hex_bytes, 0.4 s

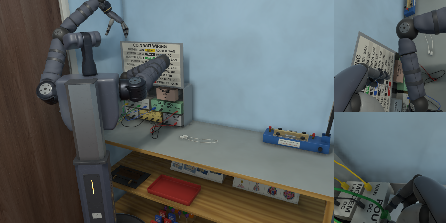R -298 591 2003, 41 77 49, -76 -2 66, 3, tips 15 34 124, 16 58 125, 7 45 63, -10 43 56, -22 41 51. L -313 149 1768, -17 97 15, -98 -15 -15, 96, tips 15 12 123, 21 -106 124, 4 -106 125, -13 -107 122, -28 -104 102. Base. Camera 1599, -1 35 94, 100 3 0

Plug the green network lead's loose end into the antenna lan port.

74685A9646AE6EC645FFF800800800800800800800800800800800800800800800800800800800800800000800800800800800800800800800800800800800800800800800800
